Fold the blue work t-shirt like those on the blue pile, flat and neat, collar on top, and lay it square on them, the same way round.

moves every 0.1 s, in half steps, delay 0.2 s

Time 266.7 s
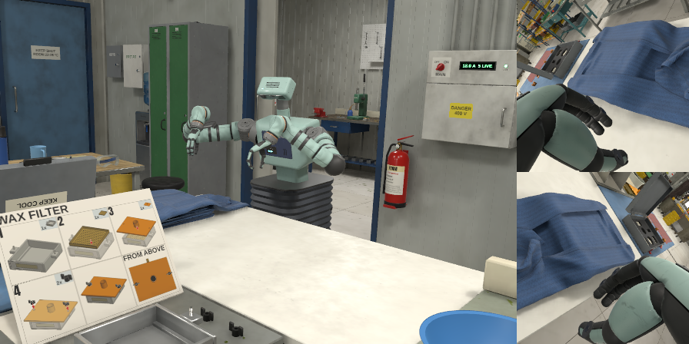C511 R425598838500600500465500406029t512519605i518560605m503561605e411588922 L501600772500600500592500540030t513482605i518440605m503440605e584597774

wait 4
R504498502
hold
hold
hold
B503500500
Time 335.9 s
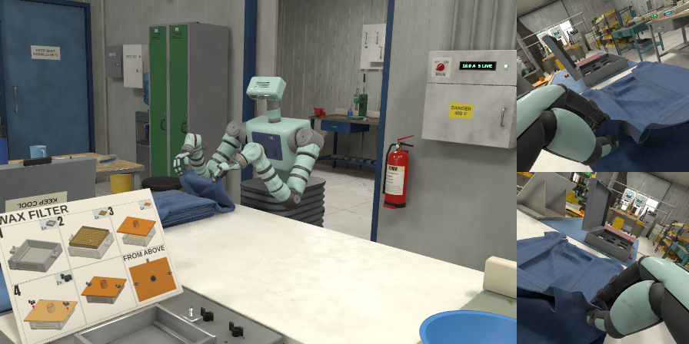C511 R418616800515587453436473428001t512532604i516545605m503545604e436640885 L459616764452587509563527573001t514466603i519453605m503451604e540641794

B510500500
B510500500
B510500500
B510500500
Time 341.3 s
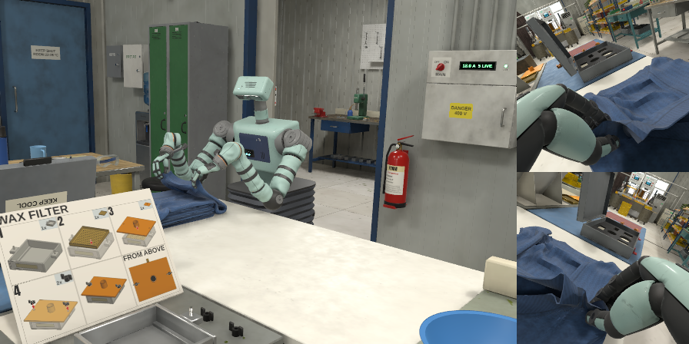C511 R399617779522590462435485426001t512532604i516545605m503545604e418635863 L440616743460590517565515574001t514466603i519453605m503451604e520636773

R482496481517500488500 L483496479514500484500
R482496481517500488500 L483496479514500484500
R482496481516500490500 L485496480513500486500
R484496482516500490500 L485496480513500486500
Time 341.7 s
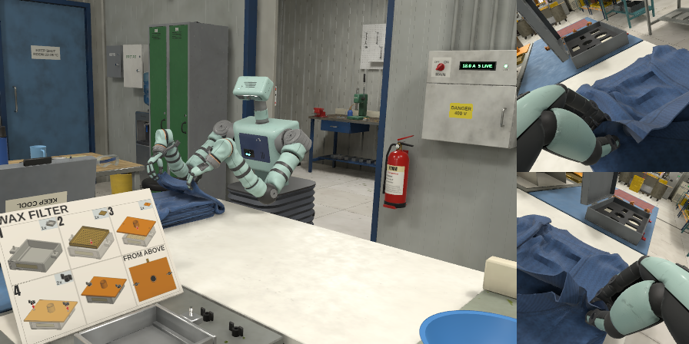C511 R395617775531591475434502425001t512532604i516545605m503545604e415627856 L437617738471592528566499575001t514466603i519453605m503451604e513629769

R484496482515500487500 L483496479513500486500
R482496481515500487500 L482496481513500486500
R482498481516500490500 L484498482513498486500
R482498483516500490500 L485498480513498486500
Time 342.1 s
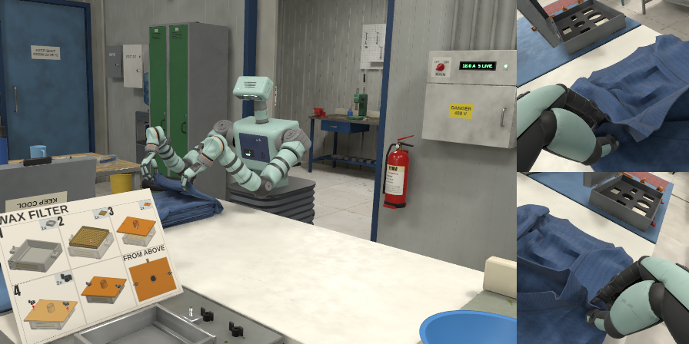C511 R392617770540590486436517426001t512532604i516545605m503545604e412619850 L433617734481591538566483574001t514466603i519453605m503451604e507620765

R482496481516500490500 L485498480513500486500
R482496481516500490500 L484496482513500486500
R485496484513500491500 L486496483512500488500
R488496488510502492500 L489496486509500491500
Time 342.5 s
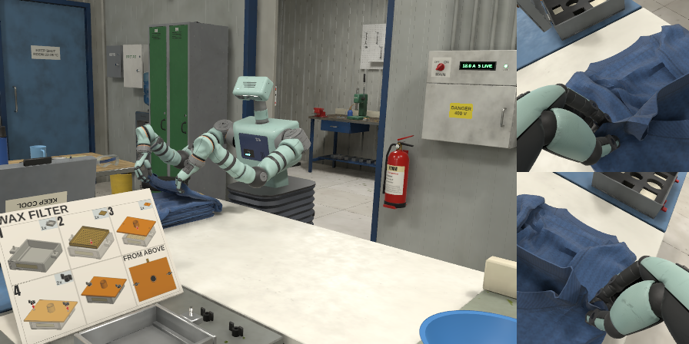C511 R387617766548587498438532428001t512532604i516545605m503545604e410607843 L429617729491588548563468571001t514466603i519453605m503451604e502609762

R493496492507502494500 L493496490505500494500
R497496497505500498500 L498496495504500495500
R500496500503500499500 Li498511496
hold
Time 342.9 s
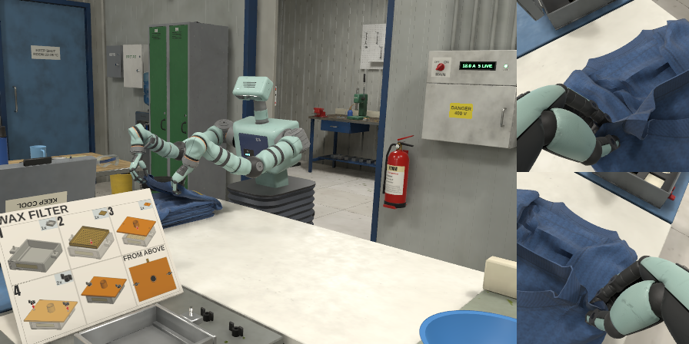C511 R385617763554584504440542432001t512532604i516545605m503545604e410596839 L427617726497584554560459568001t514466603i519453605m503451604e498599761

hold
Lm501504498
hold
R504496506
L504496506m500504499
R504496506
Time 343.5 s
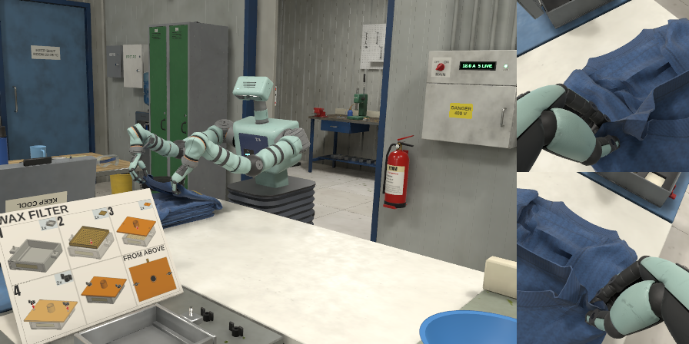C511 R385617763554584505440542432001t512532604i516545605m503545604e410594838 L427617726498584554560458568001t513466603i518453605m504452604e497597760

Li499512495
Lt501485494
Lm500504498
hold
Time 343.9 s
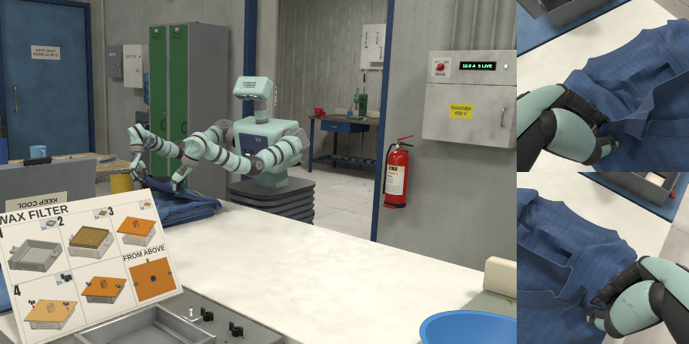C511 R385617763554584505440542432001t512532604i516545605m503545604e410595838 L427617726498584554560458568001t513466603i517454605m504452604e497597760

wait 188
B504500500
B515500500
B526501500
L496504494 B529501500
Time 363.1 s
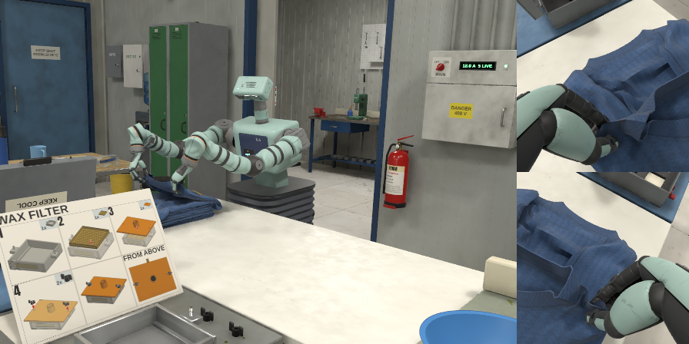C511 R384616762554584504440542432001t512532604i516545605m503545604e408595836 L426616725497584554560458568001t513466603i517453605m503452604e495597758

B522500500
hold
hold
hold
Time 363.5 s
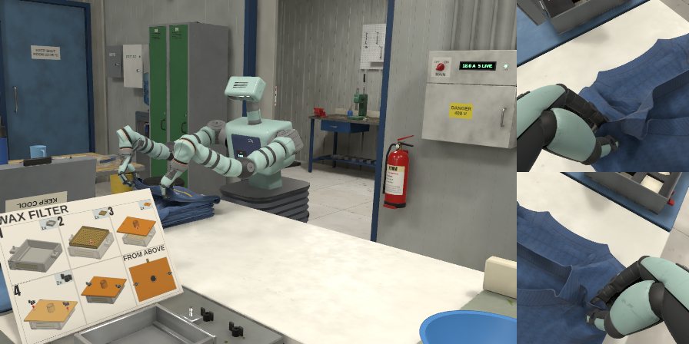C511 R375619752555584505440543432001t512532604i516545605m503545604e402595830 L418619715498584555560457568001t513466603i517453605m503452604e490597752

R509494509
hold
hold
hold
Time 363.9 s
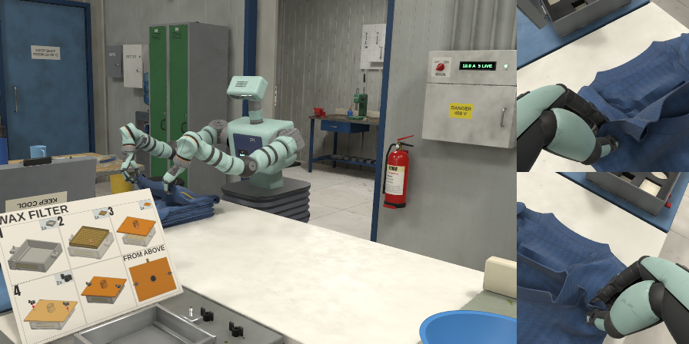C511 R378617755554584504440542432001t512532604i516545605m503545604e402595830 L420617718497584554560458568001t513466603i517453605m503452604e490597752

hold
hold
hold
hold
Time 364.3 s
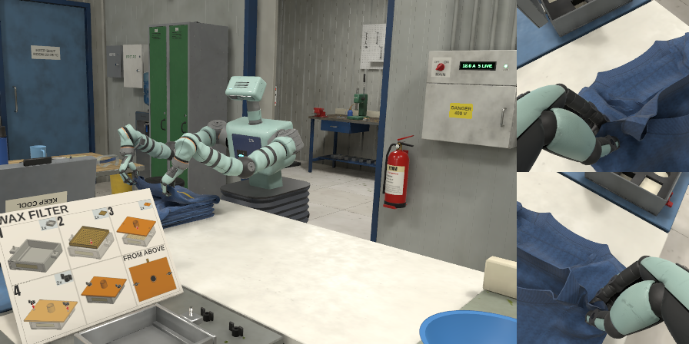C511 R377617754554584505440542432001t512532604i516545605m503545604e402595829 L419617717498584554560458568001t513466603i517453605m503452604e490597752

hold
hold
hold
hold
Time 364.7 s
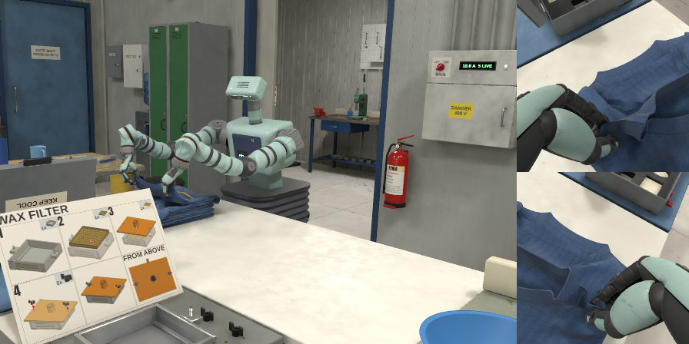C511 R377617754554584505440542432001t512532604i516545605m503545604e402595830 L419617717498584554560458568001t513466603i517453605m503452604e490597752

hold
hold
hold
hold
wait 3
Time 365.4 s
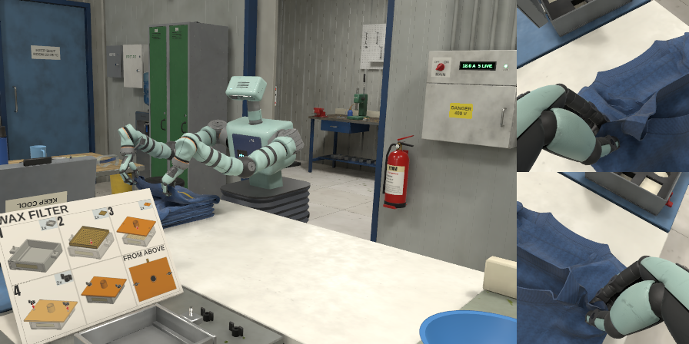C511 R377617754554584505440542432001t512532604i516545605m503545604e402595830 L419617717498584554560458568001t513466603i517453605m503452604e490597752

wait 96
R501496503499500502500 L502496501499500502500
R498498499497500503500 L500498500497500503500
R497500497497500503500 L497500497497500503500
R495500496496500505500 L494500493496500505500
R493500492493500506500 L493500490493500506500
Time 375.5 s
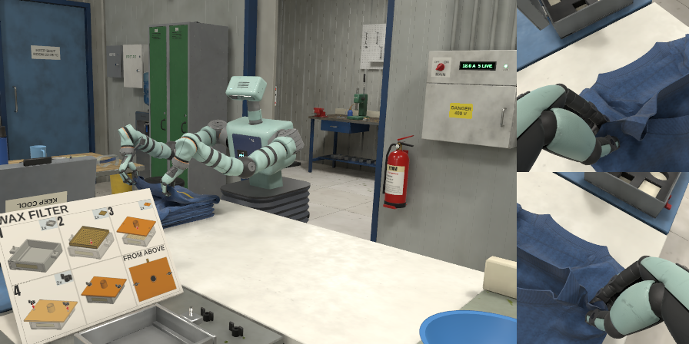C511 R376618753553585503439540431001t512532604i516545605m503545604e402595830 L418618716496585553561460569001t513466603i517453605m503452604e490597752

R491502491493500506500 L493502490493500506500
R491502491492500507500 L492502490493500506500
R491502491492500507500 L492502490492500507500
R491502491493500506500 L492502490492498507500
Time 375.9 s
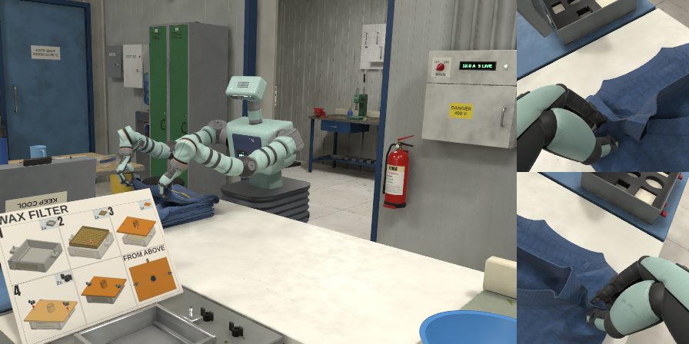C511 R374619750549587499438534429001t512532604i516545605m503545604e402594830 L416619713493587549562466570001t513466603i517453605m503452604e490596751

R491502491493500506500 L492502490493498506500
R491502491492500507500 L492502490493500506500
R491502491492500507500 L492502490492500507500
R492504490492500507500 L492502490492500507500
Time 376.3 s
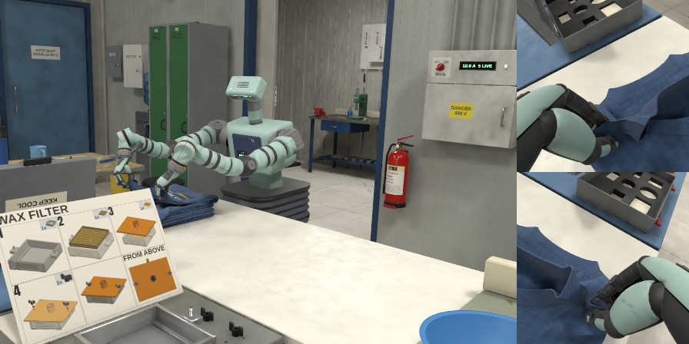C511 R371620748546589495437528428001t512532604i516545605m503545604e402593829 L413620711489589545563471572001t513466603i517453605m503452604e490596751

R492502490492500507500 L492502490493500506500
R491502491493500506500 L492502490493500506500
R491502491493502506500 L493502490492500507500
R493500492493502506500 L495502491493500506500
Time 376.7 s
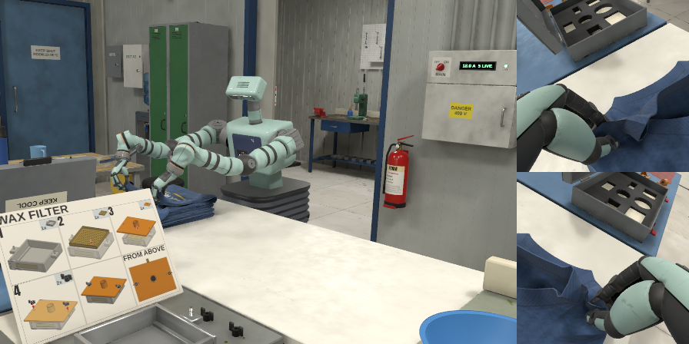C511 R368621744541591490436521426001t512532604i516545605m503545604e402593829 L410621707485590540564478573001t513466603i517453605m503452604e490595751

R495500496495500506500 L494500493494500504500
R496500498496500505500 L497500497494500504500
R498500499497500503500 L500498500
hold
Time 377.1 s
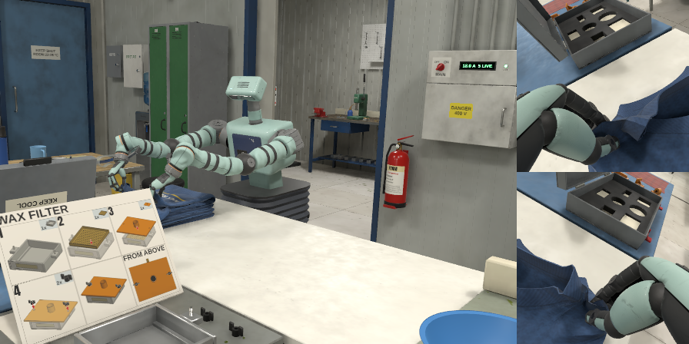C511 R366622742537592486435515426001t512532604i516545605m503545604e402591829 L408622705482592536565484574001t513466603i517453605m503452604e489594751

L503496503499500502500
hold
hold
hold
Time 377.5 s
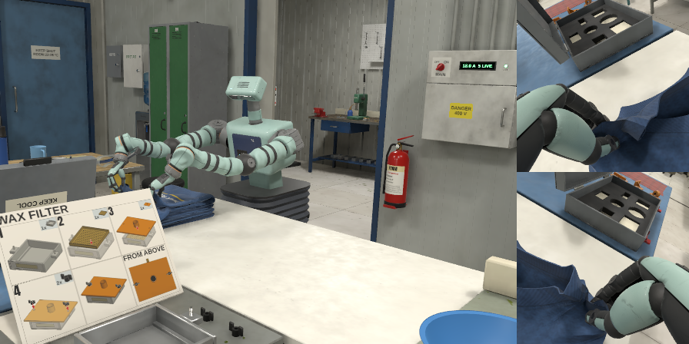C511 R365623741536592485435514426001t512532604i516545605m503545604e402591828 L408623704480592534565486574001t513466603i517453605m503452604e489595751

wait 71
R503498503497500501500 L503500503499500502500
R501502503497500503500 L502502501497500503500
R501506503496500505500 L500506500494500504500
R502506501493500506500 L498508499493500506500
R500506500493500506500 L498506499495500506500
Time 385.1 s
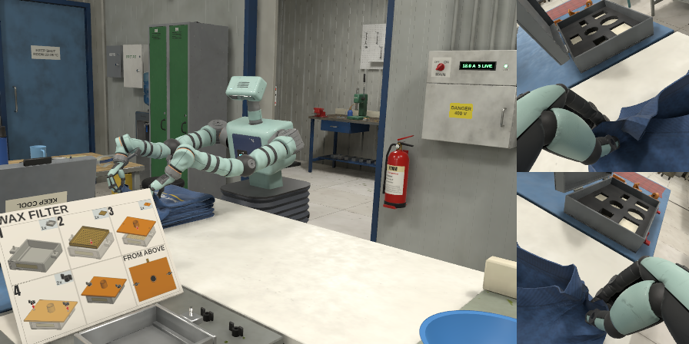C511 R365624741535592484434512425001t512532604i516545605m503545604e402592829 L407623704479592533566488575001t513466603i517453605m503452604e490596751

R500508500493500506500 L501506498495498506500t502485494
R500506500494500504500 L501506498494498504500
R499504502496500505500 L500504500494500504500
R500500500496500505500t502512496i501492497m500498499 L500500500496500505500t501490496i500509497m500502499
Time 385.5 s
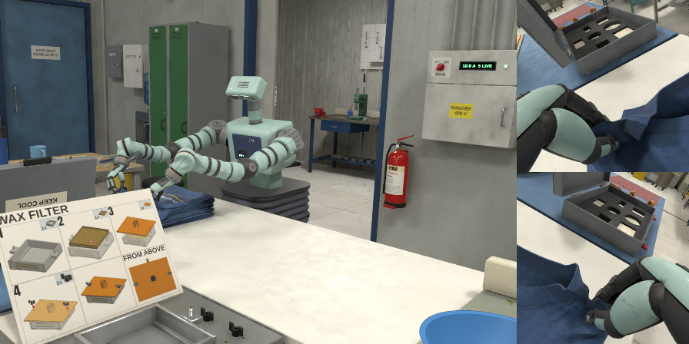C511 R364626739531593479434505425001t513532604i516545605m503545604e402597830 L406626702475593528565495576001t513466603i517453605m503452604e491599751

R500496500494500504500t501503499i501499499m500502500 L498496499495500506500t500499499i501502499m500499500
R498494499493500506500t500493501i501508500m500509501 L499494497493500506500t499509501i501493500m500494501
R498494499493500506500t499496501i500504500m500504501 L501494498493500506500t499506501i500496500m500497501
R500494500493500506500t499490501i500509501m500508501 L500494500493500506500t499512501i500491500m500493501
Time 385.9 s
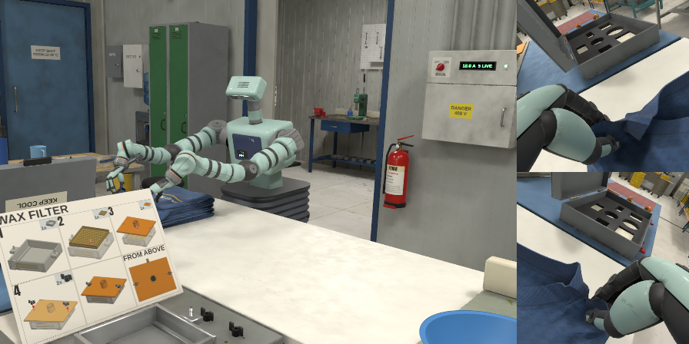C511 R363626739529593475434500425002t513532604i518547605m503547605e402598831 L405627702472593525566500576003t514467603i518453605m503451605e492601751

R500494500493500506500t500496500i500503500m500502500 L498494499496500505500t500505500i500497500m500498500
R500494500494500504500t500493500i500507500m500507500 L498494499496500505500t500508500i500493500m500493500
R500494500494500504500t500499500i500501500m500501500 L500494500493500506500t500502500i500498500m500498500
R498494499495500506500t500495500i500506500m500506500 L500494500493500506500t500506500i500494500m500493500
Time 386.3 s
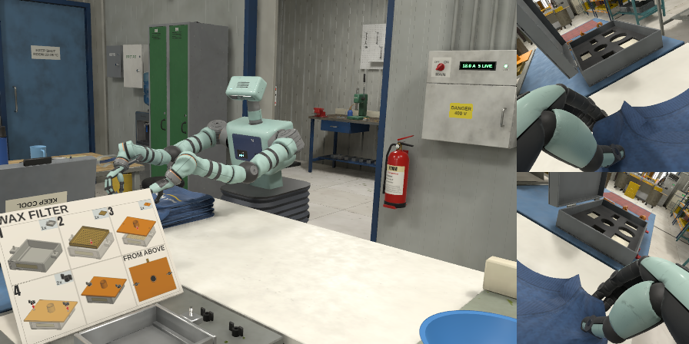C511 R362626737525592471434494425017t513524605i518554605m503554605e402600832 L404626700468593521565505575019t513477604i518445605m503445605e493602751

R498494499495500506500t500498500i500502500m500502500 L498494499495500506500t500502500i500498500m500498500
R500494500493500506500t500493500i500507500m500507500 L499494497495500506500t500507500i500493500m500493500
R500494500494500504500t500498500i500501500m500501500 L500494500493500506500t500502500i500498500m500498500
R500494500494500504500t500494500i500506500m500506500 L500494500494500504500t500507500i500493500m500494500
